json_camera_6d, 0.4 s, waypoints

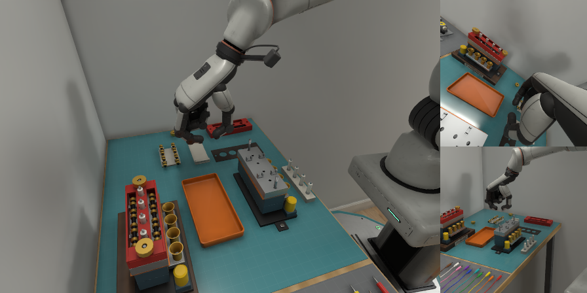R -30 -16 603, 10 78 62, -95 26 -18, 9, tips 25 43 155, 26 87 157, 9 61 105, -14 57 94, -31 55 84. Base. Camera 462, 1 -81 -59
{"arm": {"position": [-0.030, -0.016, 0.603], "rotation": [0.306, 0.568, -0.764, -0.947, 0.262, -0.184], "gripper": 0.009, "thumb": [0.025, 0.043, 0.155], "index": [0.026, 0.087, 0.157], "middle": [0.009, 0.061, 0.105], "ring": [-0.014, 0.057, 0.094], "little": [-0.031, 0.055, 0.084]}, "base": [0.000, 0.000, 0.000]}

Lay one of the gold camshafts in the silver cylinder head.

{"arm": {"position": [-0.067, -0.014, 0.628], "rotation": [0.307, 0.567, -0.765, -0.942, 0.298, -0.157], "gripper": 0.002, "thumb": [0.024, 0.049, 0.153], "index": [0.026, 0.080, 0.155], "middle": [0.009, 0.062, 0.104], "ring": [-0.014, 0.057, 0.092], "little": [-0.030, 0.055, 0.084]}, "base": [0.000, 0.000, 0.000]}
